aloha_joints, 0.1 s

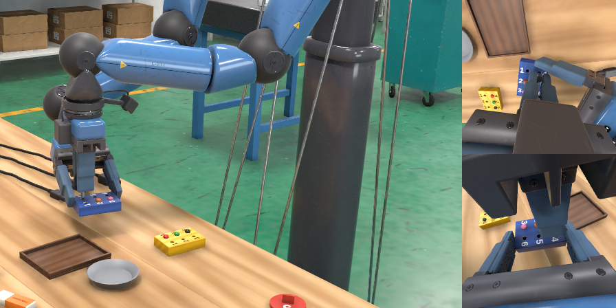R joints -11 14 63 63 -65 89, 528 57 69, 15 85 -50, 98 -18 0, 74. L joints -18 22 75 0 -98 8, 548 59 96, 0 0 -100, -18 -98 0, 9. Torso joints 770. Camera 1088 1144 579, -59 -74 -33, -79 61 5
[-0.322, 0.392, 1.314, -0.001, -1.704, 0.143, 0.09, -0.198, 0.239, 1.100, 1.094, -1.136, 1.551, 0.79, 0.770]

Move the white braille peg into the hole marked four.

[-0.323, 0.392, 1.303, 0.001, -1.691, 0.144, 0.00, -0.197, 0.239, 1.100, 1.094, -1.136, 1.551, 0.66, 0.770]
